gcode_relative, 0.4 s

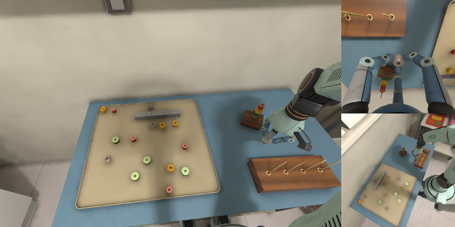R 284 -188 969, 1 1 -100, 55 84 1, 25, tips 0 -20 146, 18 10 146, -18 10 146. Base. Camera 50 202 1469, 61 -7 -79, -11 -99 0

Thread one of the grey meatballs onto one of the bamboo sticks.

G91 G1 X-33.4 Y-84.6 Z24.7 A0.0 B0.0 C0.0 S9.7
